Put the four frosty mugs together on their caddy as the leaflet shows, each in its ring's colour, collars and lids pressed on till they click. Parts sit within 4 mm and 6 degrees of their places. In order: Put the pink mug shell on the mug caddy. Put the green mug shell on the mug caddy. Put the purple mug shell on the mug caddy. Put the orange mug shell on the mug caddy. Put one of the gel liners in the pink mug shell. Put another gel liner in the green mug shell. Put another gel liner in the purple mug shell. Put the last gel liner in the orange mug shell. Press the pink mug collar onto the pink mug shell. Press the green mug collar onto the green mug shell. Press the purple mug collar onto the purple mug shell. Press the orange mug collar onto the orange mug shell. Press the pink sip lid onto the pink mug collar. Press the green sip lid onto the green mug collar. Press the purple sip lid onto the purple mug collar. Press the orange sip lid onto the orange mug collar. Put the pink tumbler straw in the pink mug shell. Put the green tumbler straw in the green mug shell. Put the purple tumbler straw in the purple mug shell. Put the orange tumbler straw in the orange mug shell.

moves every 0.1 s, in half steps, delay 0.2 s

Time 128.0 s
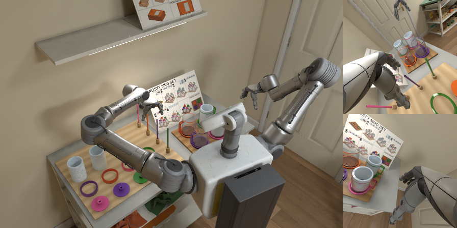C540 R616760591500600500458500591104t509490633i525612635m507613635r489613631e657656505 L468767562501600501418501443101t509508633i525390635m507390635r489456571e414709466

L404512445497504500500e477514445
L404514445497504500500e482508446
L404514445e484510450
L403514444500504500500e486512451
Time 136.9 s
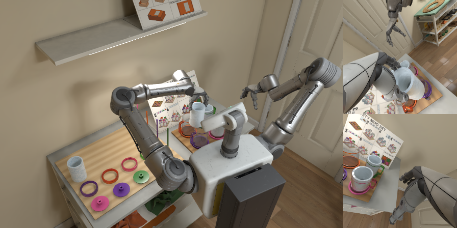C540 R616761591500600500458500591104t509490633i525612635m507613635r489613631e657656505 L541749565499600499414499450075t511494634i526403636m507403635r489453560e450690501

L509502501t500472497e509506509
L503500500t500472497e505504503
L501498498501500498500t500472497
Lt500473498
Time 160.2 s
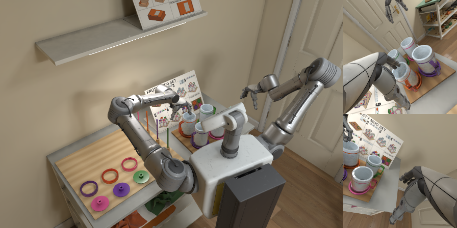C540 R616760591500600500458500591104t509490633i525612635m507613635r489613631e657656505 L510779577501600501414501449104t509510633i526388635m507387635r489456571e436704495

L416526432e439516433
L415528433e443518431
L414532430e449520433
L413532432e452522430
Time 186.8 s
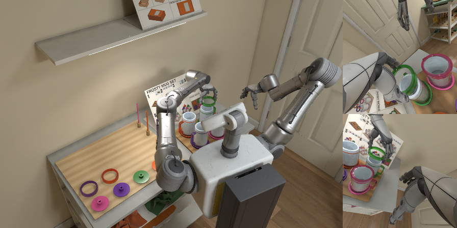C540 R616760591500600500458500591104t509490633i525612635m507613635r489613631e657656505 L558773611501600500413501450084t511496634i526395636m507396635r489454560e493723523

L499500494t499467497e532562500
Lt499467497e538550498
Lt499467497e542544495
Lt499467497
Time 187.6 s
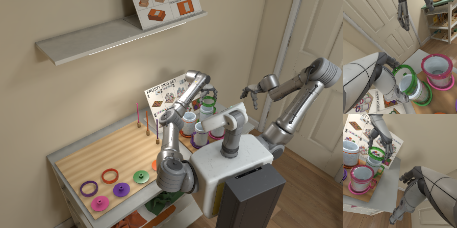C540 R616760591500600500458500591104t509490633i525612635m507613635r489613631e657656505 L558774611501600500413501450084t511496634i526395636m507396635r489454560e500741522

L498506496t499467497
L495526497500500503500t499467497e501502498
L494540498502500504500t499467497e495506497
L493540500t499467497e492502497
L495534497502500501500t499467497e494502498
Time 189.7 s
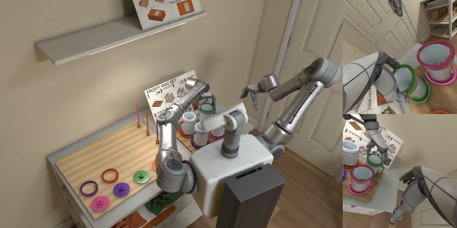C540 R616761591500600500458500591104t509490633i525612635m507613635r489613631e657656505 L557788612499600502413500450085t511497634i526395636m508396635r489454560e496741522

Li499499500m500499500
Lt500500501
L498496496t499503500m500496500
Lt499509499i500499500m500495500r500502504
Lt499508499i500498500r500501506
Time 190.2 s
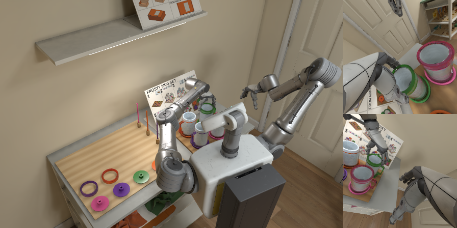C540 R616760591500600500458500591104t509490633i525612635m507613635r489613631e657656505 L557788612499600501413500450090t510499634i526392636m507393635r489454560e495740522

Li500496499m499499500r500501506
L499490494m499502500r500501506
L499472494r500501505e499476502
L495456489t500503500m500498500r500501504e486464502
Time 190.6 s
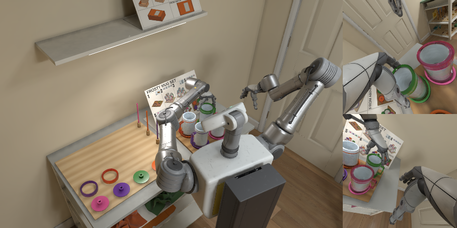C540 R616760591500600500458500591104t509490633i525612635m507613635r489613631e657656505 L556787612499600501413500450101t509507633i526389635m507389635r489455566e495740522

L493448478500500497500e472468502
L488452465498500496500e455486495
L482464449t500501500
L479476439497500498500
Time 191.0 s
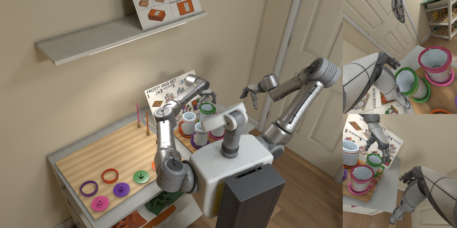C540 R616760591500600500458500591104t509490633i525612635m507613635r489613631e657656505 L556780610499600501413500450104t509509633i526388635m507388635r489456571e491735522

L483486444
L489492460
L495496479
hold
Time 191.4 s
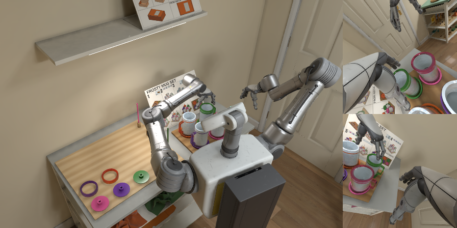C540 R615760591500600500458500591104t509490633i525612635m507613635r489613631e657656505 L552774599501600500414501450104t509510633i526387635m507388635r489456571e474736519

hold
hold
hold
hold
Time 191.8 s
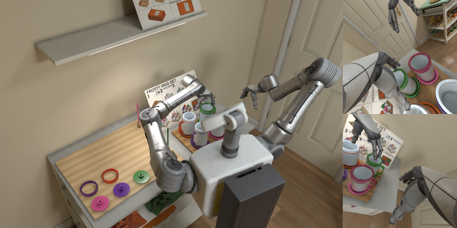C540 R616760591500600500458500591104t509490633i525612635m507613635r489613631e657656505 L552774597501600500413501450104t509510633i526387635m507388635r489456571e474736519

R500492497 L501492496
R500480497e498484506 L501480496e504480501
R498464496e500468507 L498464496e504464501
R499450494e495456507 L498450496e504454501
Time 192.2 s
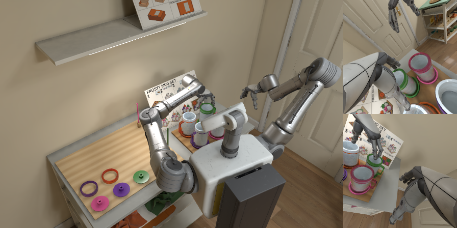C540 R616760591500600500458500591104t509490633i525612635m507613635r489613631e657654505 L552773597501600500413501450104t509510633i526387635m507388635r489456571e474735519

R499444494e488450504 L501444496e506454502
R500446497e488452504 L500446497e506454502
R500454497e494458505 L500454497e506458502
R500458497e497462508 L500458497e504460501
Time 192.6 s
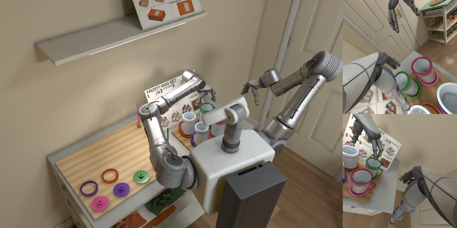C540 R616749591500600500458500591104t509490633i525612635m507613635r489613631e655644504 L552763597501600500413501450104t509510633i526387635m507388635r489456571e474725519

R500458497e500462507 L500458497e504460501
R500458497e500460507 L498458496e504460501
R498458496e500462507 L498458496e504460501
R498458496e499462509 L498458496e504460501
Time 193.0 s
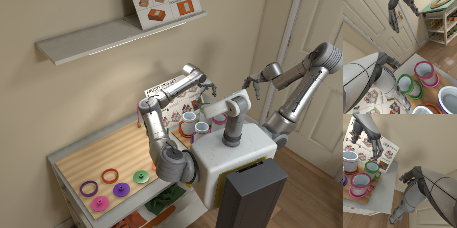C540 R616742591500600500458500591104t509490633i525612635m507613635r489613631e655637504 L552755597501600500413501450104t509510633i526387635m507388635r489456571e474718519

R501460496e501464508 L500460497e506462502
R501468496e511470512 L500468497e504466501
R500482497e512484514 L501482496e504480501
hold
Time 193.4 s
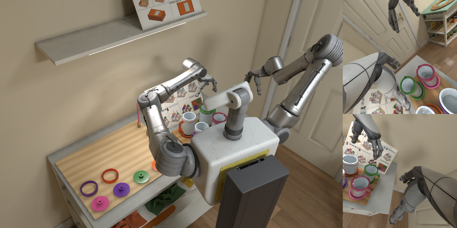C540 R616732591500600500458500591104t509490633i525612635m507613635r489613631e656627504 L552746597501600500413501450104t509510633i526387635m507388635r489456571e474708519

hold
R498496496
hold
hold
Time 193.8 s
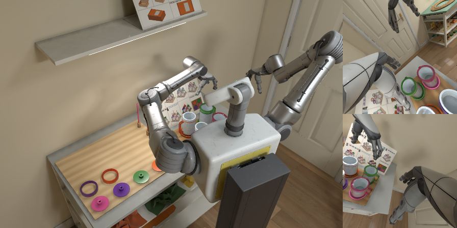C540 R616731591500600500458500591104t509490633i525612635m507613635r489613631e657627505 L552745597501600500413501450104t509510633i526387635m507388635r489456571e474707519

L485500487
L465506473
L441514456
L424518444
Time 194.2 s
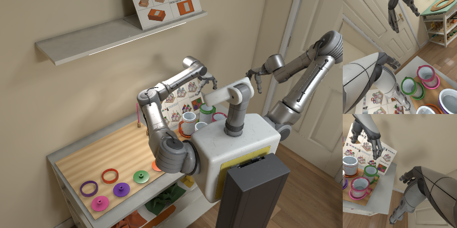C540 R616731591500600500458500591104t509490633i525612635m507613635r489613631e657627505 L550745596501600500413501450104t509510633i526387635m507388635r489456571e469708518

L414522435
L412522434
L412522434e415522443
L412524434e417518437
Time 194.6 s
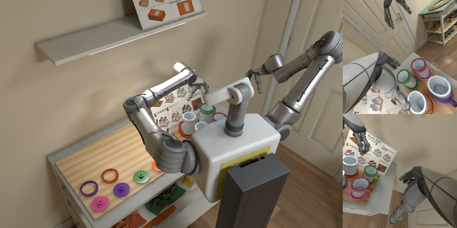C540 R615731591500600500458500591104t509490633i525612635m507613635r489613631e657627505 L537749586501600501414501450104t509510633i526387635m507388635r489456571e455713511

L412524434e422518433
L411524433e426518428
L411524433e431512427
L409524434
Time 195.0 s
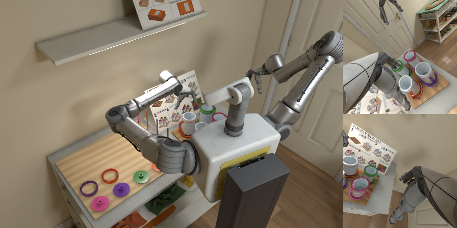C540 R616731591500600500458500591104t509490633i525612635m507613635r489613631e658627505 L519754573501600501414501450104t509510633i526387635m507388635r489456571e437718497

L411522435
L412522434
L412524434
L411524435
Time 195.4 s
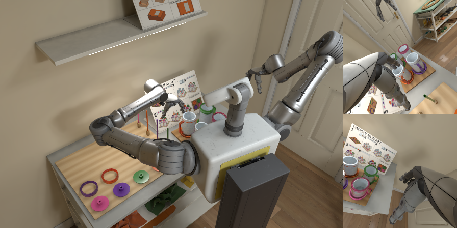C540 R616731591500600500458500591104t509490633i525612635m507613635r489613631e657627505 L498760558501600501414501450104t509510633i526387635m507388635r489456571e419721476

L409526434
L412526434
L412530434
L414532435
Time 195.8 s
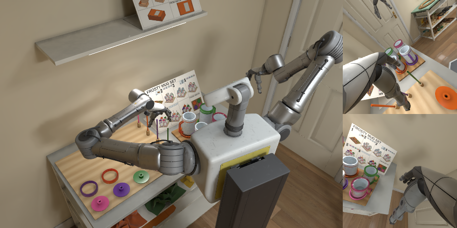C540 R616731591500600500458500591104t509490633i525612635m507613635r489613631e657627505 L482765546501600501413501450104t509510633i526387635m507388635r489456571e412721461

L414534438e478482416
L416534439
L414536438
L415536436
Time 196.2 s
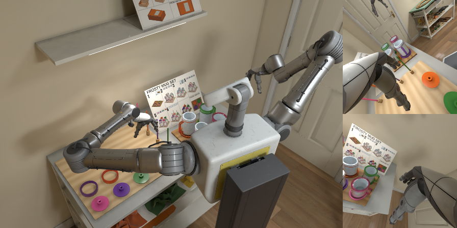C540 R615731591500600500458500591104t509490633i525612635m507613635r489613631e657627505 L461773531501600500413501450104t509510633i526387635m507388635r489456571e405717437

L415536436
L417536437
L417536437
L417534437
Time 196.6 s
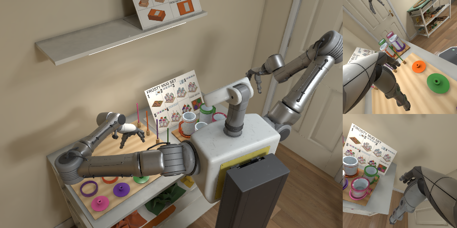C540 R615731591500600500458500591104t509490633i525612635m507613635r489613631e657627505 L443781518501600500413501450104t509510633i526387635m507388635r489456571e404714422

L417534437
L417534437e502484465
L419536438
L416534439
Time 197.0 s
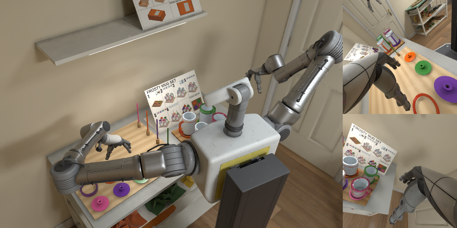C540 R615731591500600500458500591104t509490633i525612635m507613635r489613631e657627505 L425788505501600500413501450104t509510633i526387635m507388635r489456571e405711411

L417536437
L417534437
L420534439
L425532443
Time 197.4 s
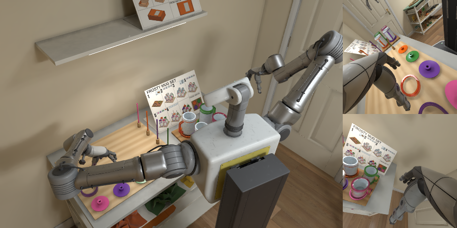C540 R615731591500600500458500591104t509490633i525612635m507613635r489613631e658627505 L409795493501600500413501450104t509510633i526387635m507388635r489456571e405710407

L440526453
L460518467
L477508481e499502504
L490504490
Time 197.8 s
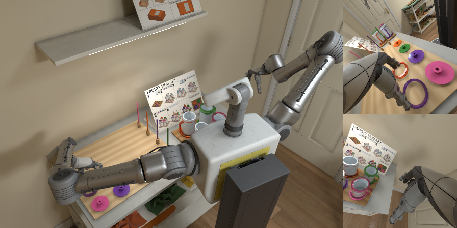C540 R615731591500600500458500591104t509490633i525612635m507613635r489613631e658627505 L394802482502600500414502450104t509510633i526387635m507388635r489456571e406713404

L496500495
hold
hold
hold
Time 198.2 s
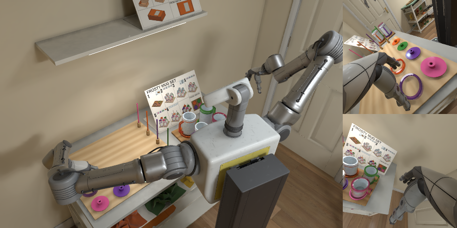C540 R615731591500600500458500591104t509490633i525612635m507613635r489613631e657627505 L390804479501600500413501450104t509510633i526387635m507388635r489456571e406714405

hold
L503498502
L505498503
hold
hold
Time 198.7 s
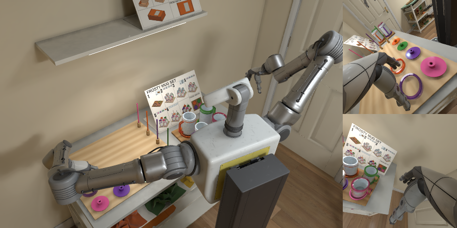C540 R615731591500600500458500591104t509490633i525612635m507613635r489613631e657627505 L390804479501600500413501450104t509510633i526387635m507388635r489456571e406714405

L503498500
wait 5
L503520500
L503542500
L501554498
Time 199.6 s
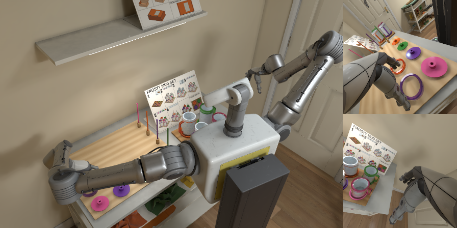C540 R615731591500600500458500591104t509490633i525612635m507613635r489613631e657627505 L390804480501600500413501450104t509510633i526387635m507388635r489456571e406715405

L501552498
L503544500
L504532498
L504524498
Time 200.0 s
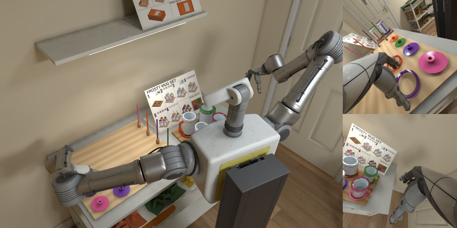C540 R615731591500600500458500591104t509490633i525612635m507613635r489613631e657627505 L390814480502600500413501450104t509510633i526387635m507388635r489456571e407721407

L501520498
L501512498
hold
hold
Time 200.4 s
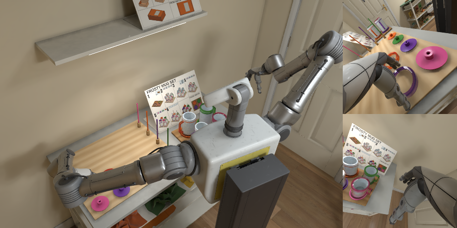C540 R615731591500600500458500591104t509490633i525612635m507613635r489613631e657627505 L390821480501600500414501450104t509510633i526387635m507388635r489456571e408726409

hold
Lt500497501i500506501m500503500
Lt501493501i500510501m500507500
Lt502490501i500512501m500510500
Lt502489500i500504500m500511500
